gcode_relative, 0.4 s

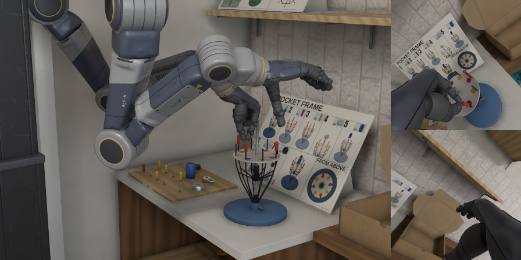R 381 -360 376, 57 -9 -82, 81 -14 57, 96, tips 15 -12 123, 21 106 124, 4 106 125, -13 107 122, -28 104 102. L 478 -98 236, 0 0 -100, -100 5 0, 0, tips 13 -41 123, 17 -52 125, 6 -44 70, -10 -41 63, -21 -40 57. Base. Camera -487 -1110 597, 60 76 -24, 78 -62 0

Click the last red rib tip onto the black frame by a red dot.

T1 G91 G1 X-0.5 Y0.4 Z0.4
T2 G91 G1 X-0.9 Y89.0 Z1.8 A0.0 B0.0 C0.0 S7.2
T2 M100 (thumb) 0.0 5.2 0.0
T2 M100 (index) -1.1 -4.8 -0.1
T2 M100 (middle) 0.0 0.0 1.5
T2 M100 (ring) 0.0 0.3 1.5
T2 M100 (little) -1.0 0.3 1.1
